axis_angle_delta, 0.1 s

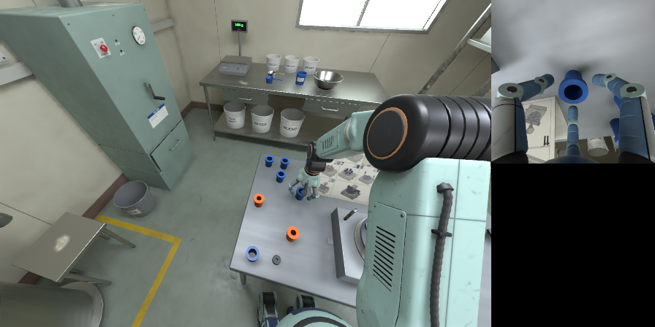R 472 -14 58, 0 0 -100, 80 60 0, 67, tips 0 -42 146, 36 21 146, -36 20 147. Base. Camera 52 216 706, 66 5 -75, 7 -100 0

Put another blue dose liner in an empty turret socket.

position: 0.0 0.0 0.0; gripper: 4.6; thumb: 0.0 1.1 0.0; index: -1.0 -0.6 0.0; middle: 1.1 -0.6 0.0
base: 0.0 0.0 0.0
